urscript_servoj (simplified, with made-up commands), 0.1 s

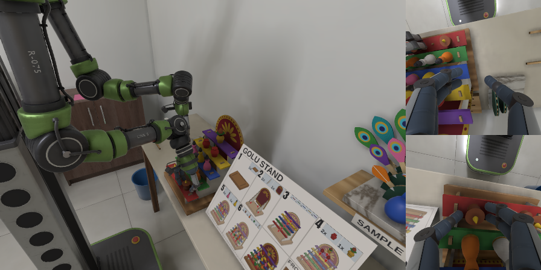R joints -18 -12 93 -36 -84 -82, 373 -180 84, -2 8 -100, -26 96 8, 39, tips 0 -27 145, 12 29 146, -12 29 147. L joints -36 9 90 -35 -109 -78, 452 16 199, -2 -8 -100, 26 96 -8, 40, tips 0 29 146, 12 -27 146, -12 -28 146. Torso joints 817. Base. Camera 142 -745 666, 41 76 -51, 88 -47 -1
right: servoj([-0.3210, -0.2054, 1.6174, -0.6209, -1.4727, -1.4271])
right: rq_move(175)
right: set_thumb([0.000, -0.027, 0.145])
right: set_index([0.012, 0.029, 0.146])
right: set_middle([-0.012, 0.029, 0.147])
left: servoj([-0.6210, 0.1522, 1.5680, -0.6079, -1.8968, -1.3580])
left: rq_move(175)
left: set_thumb([0.000, 0.029, 0.146])
left: set_index([0.012, -0.027, 0.146])
left: set_middle([-0.012, -0.028, 0.146])
set_torso([0.817])
set_base([0.000, 0.000, 0.0000])

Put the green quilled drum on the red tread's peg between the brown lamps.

right: servoj([-0.3193, -0.2088, 1.6320, -0.6207, -1.4810, -1.4348])
right: rq_move(174)
right: set_thumb([0.000, -0.029, 0.146])
right: set_index([0.012, 0.028, 0.146])
right: set_middle([-0.012, 0.028, 0.147])
left: servoj([-0.6107, 0.1475, 1.5735, -0.6087, -1.8947, -1.3639])
left: rq_move(170)
left: set_index([0.012, -0.029, 0.146])
left: set_middle([-0.012, -0.029, 0.146])
set_base([0.000, 0.000, -0.0001])
